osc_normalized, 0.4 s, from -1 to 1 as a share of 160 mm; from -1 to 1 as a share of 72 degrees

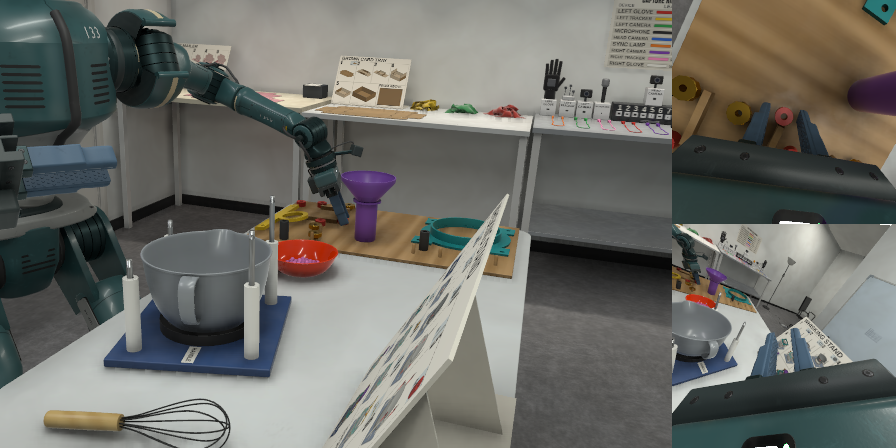R 569 -218 307, 24 97 -1, 69 -16 71, 20. L 254 591 25, 32 23 -92, 58 -82 0, 37. Base. Camera 1096 -540 439, -58 76 -29, 79 62 4

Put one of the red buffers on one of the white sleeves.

[0.000, 0.000, 0.000, 0.000, 0.000, 0.000, 0.64, 0.000, 0.000, -0.002, 0.000, 0.000, 0.000, 0.99, 0.000, 0.000, 0.000]
